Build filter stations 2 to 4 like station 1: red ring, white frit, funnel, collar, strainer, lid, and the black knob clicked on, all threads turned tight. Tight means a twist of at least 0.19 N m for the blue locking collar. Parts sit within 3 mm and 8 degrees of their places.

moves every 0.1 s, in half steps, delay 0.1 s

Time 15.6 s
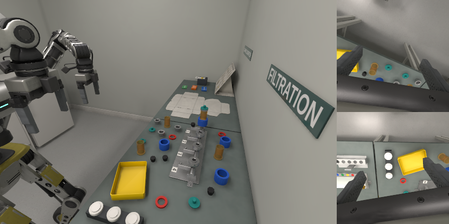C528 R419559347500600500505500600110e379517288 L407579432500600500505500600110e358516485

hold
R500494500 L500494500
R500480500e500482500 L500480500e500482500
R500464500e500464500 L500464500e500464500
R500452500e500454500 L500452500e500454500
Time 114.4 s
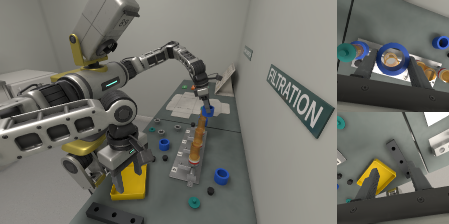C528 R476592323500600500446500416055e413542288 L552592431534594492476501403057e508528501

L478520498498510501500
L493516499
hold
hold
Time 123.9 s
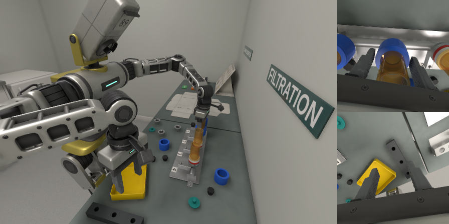C528 R477592323500600500446500416055e413542288 L547622431500600500465500406066e515545492

L500498500500384500500
L500500500500384500500
L500500500500404500500
L500500500500432500486
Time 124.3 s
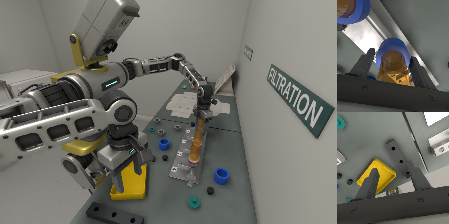C528 R476592323500600500446500416055e413543288 L547622431500600500547500412066e515544491

L500500500500462500500
L500500500500484500500
hold
hold
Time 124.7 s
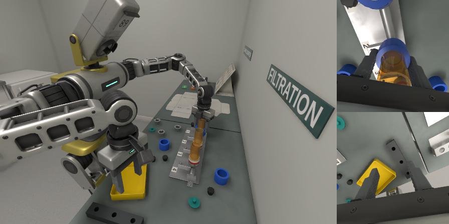C528 R477592323500600500446500416055e413543288 L547622431500600500573500432057e516544491

L500500500500532500500
L500500500500580500500
L500500500500610500500e500500500
L500500500500620500500
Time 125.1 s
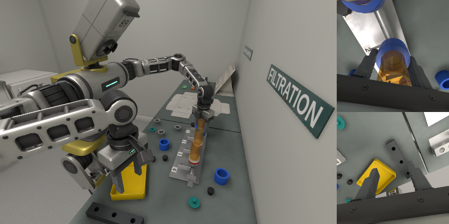C528 R477592323500600500446500416055e413543288 L547622431500600500553500415057e515544492

L500500500500622500500
L500500500500622500500
L500500500500622500500
L499500498500622500500e500500500
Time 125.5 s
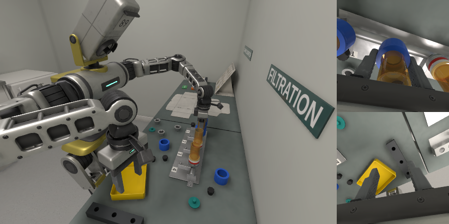C528 R477592323500600500446500416055e413543288 L547622431500600500469500405057e515545492

L499500498500622500500
L499500498500622500500
L499500498500622500500
L499500498500624500500
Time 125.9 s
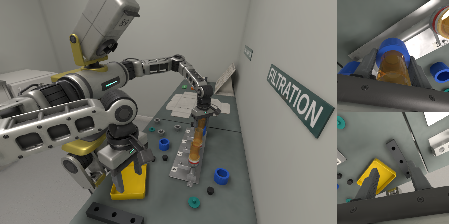C528 R477592323500600500446500416055e413543288 L547622431500600500407500464057e515546492

L499500498500624500500e500500500
L498500496500622500500
L498500496500622500500
L496500497500622500500
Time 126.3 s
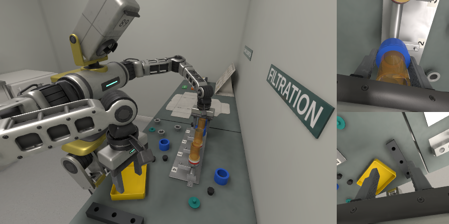C528 R477592323500600500446500416055e413542288 L547622431500600500414500550057e515547493

L496500497500622500500e500502500
L496500497500622500500
L497500499500622500500
L497500499501622502500
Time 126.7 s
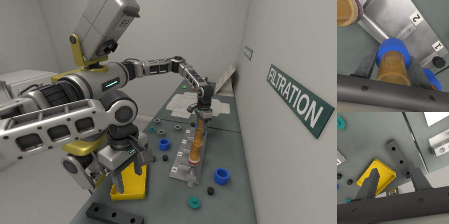C528 R477592323500600500446500416055e413543288 L547623431500600500484500599057e515548493

L497500499501624502500e501498497
L497500499500622500500
L497500499500592500500
L497500499500544500500
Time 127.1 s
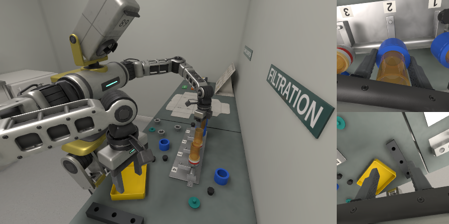C528 R477592323500600500446500416055e413542288 L547623431500600500567500574057e515548493

hold
hold
L498500501500500500510
L498500501500500500509
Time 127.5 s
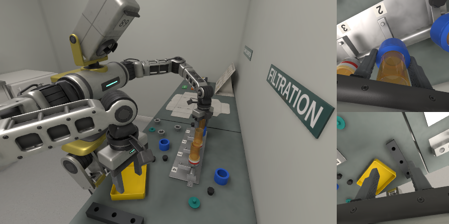C528 R477592323500600500446500416055e413543288 L547623431500600500580500560057e515549493

L498500501
hold
L500500500500488500500
L500500500500446500500
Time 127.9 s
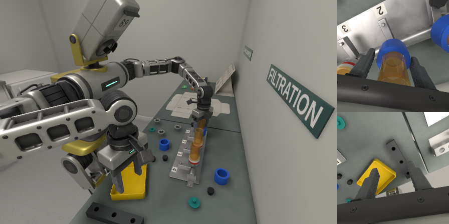C528 R477592323500600500446500416055e413543288 L546623431500600500580500560066e515549493

L500500500500406500500
L500500500500388500500e501496497
L500500500500384500500
L500500500500382500500
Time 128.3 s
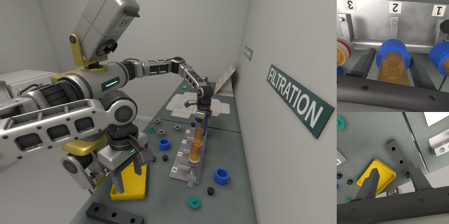C528 R477592323500600500446500416055e413543288 L546623431500600500536500593066e515548493

L500500500500382500500e501496497
L500500500500382500500
L500500500500382500500
L500500500500382500500e501496497
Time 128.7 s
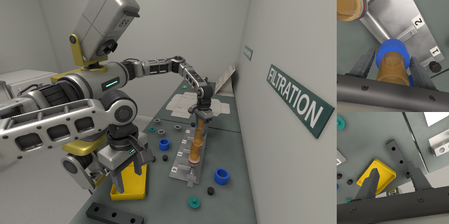C528 R477592323500600500446500416055e413543288 L547623431500600500453500588066e515548493

L500500500500382500500
L500500500500384500500
L500500500500384500500e498492501
L500500500500382500500
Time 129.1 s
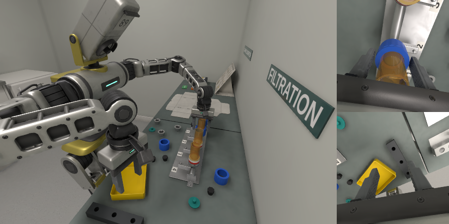C528 R477592323500600500446500416055e413542288 L546623431500600500402500522066e515547492

L500498500500382500500
L500500500500382500500
L500500500499382498500
L500500500499382498500e501490497
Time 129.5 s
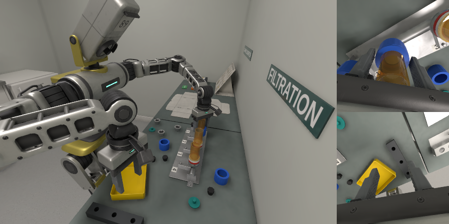C528 R477592323500600500446500416055e413543288 L546623431500600500420500440066e515546492

L500500500500384500500
L500500500500384500500
L500502500500382500500
L500500500500382500500
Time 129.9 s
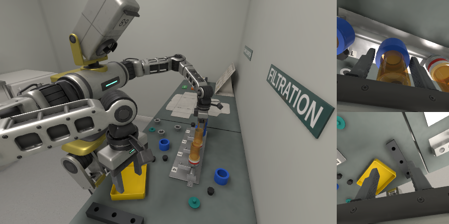C528 R477592323500600500446500416055e413542288 L546623431500600500503500400066e515545492

L500500500500390500500e500490496
L500500500500416500500
L500498500500446500486
L500498500500474500500
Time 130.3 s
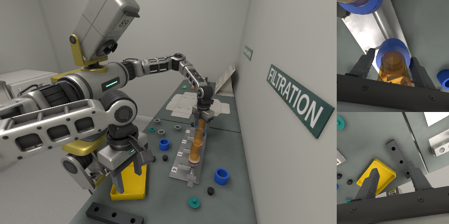C528 R476592323500600500446500416055e413543288 L546623431500600500567500425061e515544491

hold
hold
L500500500500512500500
L500500500500554500500
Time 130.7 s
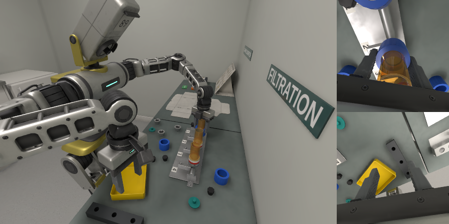C528 R477592323500600500446500416055e413543288 L547623431500600500572500430058e516544491

L500500500500596500500
L500500500500618500500
L500500500500622500500
L500500500500622500500e500500500
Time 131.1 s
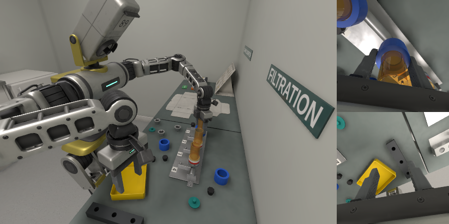C528 R477592323500600500446500416055e413543288 L546623431500600500521500402058e515545492

L500500500500620500500
L500500500500622500500
L499500498500622500500
L499500498500622500500
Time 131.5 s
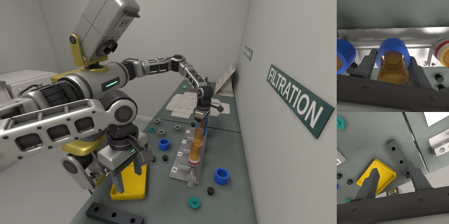C528 R477592323500600500446500416055e413543288 L547623431500600500438500422058e515546492

L499500498500622500500e500500500
L499500498500622500500
L499500498500622500500
L498500496500622500500
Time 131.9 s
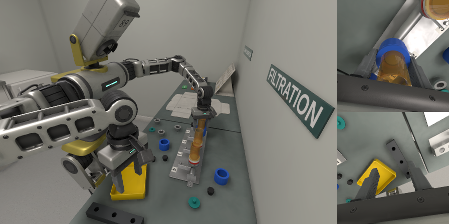C528 R477592323500600500446500416055e413543288 L547623431500600500400500499058e515547493

L498500496500622500500
L498500496500622500500e501498497
L496500497500622500500
L496500497500622500500
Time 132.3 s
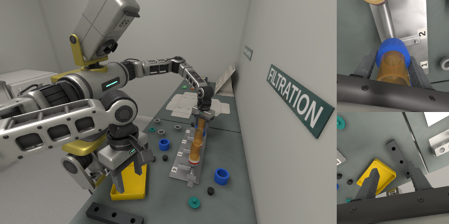C528 R477592323500600500446500416055e413543288 L547623431500600500436500577058e515548493

L496500497500622500500
L496500497500622500500
L497500499500622500500e500500500
L496500500500622500500
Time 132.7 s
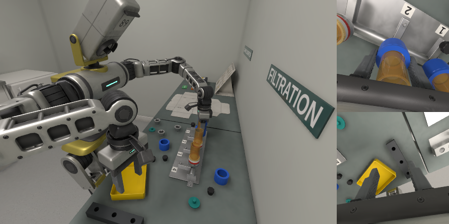C528 R477592323500600500446500416055e413543288 L547623431500600500519500598058e515549493

L496500500501610502500
L496500500501568502500
hold
hold
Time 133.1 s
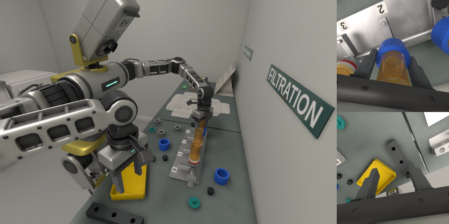C528 R477592323500600500446500416055e413543288 L547623431500600500579500561058e515549493

L496500502500500500510
L496500502500500500508
L498498501
L500500500501470502500
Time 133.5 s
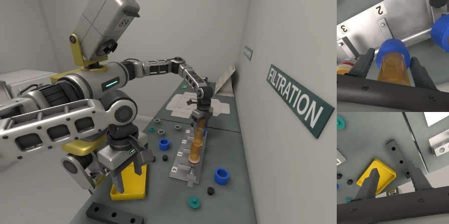C528 R476592323500600500446500416055e413543288 L546623431500600500580500559065e515549493

L500500500501424502500e502494495
L500500500500394500500
L502500499500384500500
L500500500500384500500
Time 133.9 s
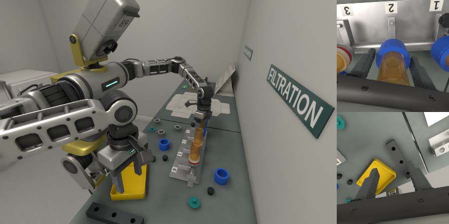C528 R476592323500600500446500416055e413543288 L547623431500600500546500589066e515548493

L500500500500384500500
L500500500500384500500e501492497
L500500500500382500500
L500500500500382500500
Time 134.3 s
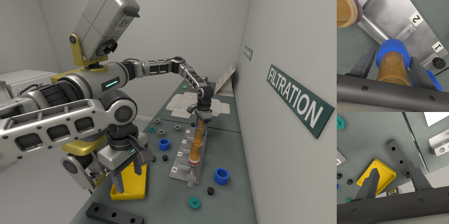C528 R477592323500600500446500416055e413542288 L547623431500600500464500593066e515548493

L500502500500384500500
L500500500500384500500
L500500500500384500500e501494497
L500500500500384500500
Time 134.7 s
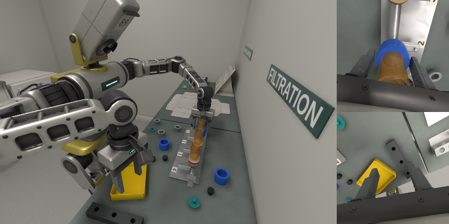C528 R477592323500600500446500416055e413542288 L547623431500600500406500534066e516548492

L500500500500384500500
L500500500502384499500
L500500500502384499500e499490498
L500500500500384500500
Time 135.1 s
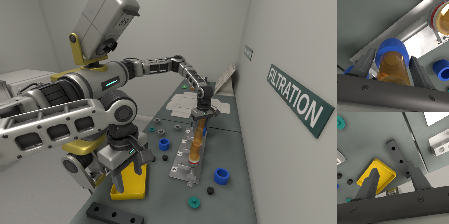C528 R477592323500600500446500416055e413542288 L547623431500600500412500452066e516547492

L500498500500382500500
L500500500500382500500
L500500500500384500500
L500500500500384500500e502492495
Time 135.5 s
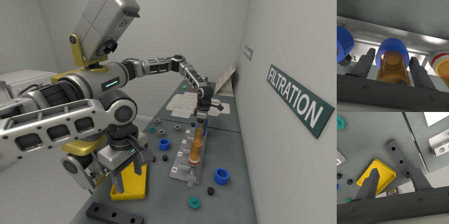C528 R477592323500600500446500416055e413543288 L547623431500600500479500402066e516546492

L500500500500384500500
L500500500500402500500
L498500501500430500486
L500500500500462500500
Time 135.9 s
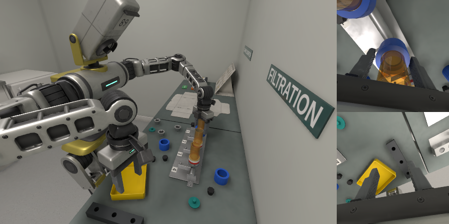C528 R477592323500600500446500416055e413542288 L547623431500600500555500417066e516545491

L500500500500486500500
hold
hold
L501500502502530499500
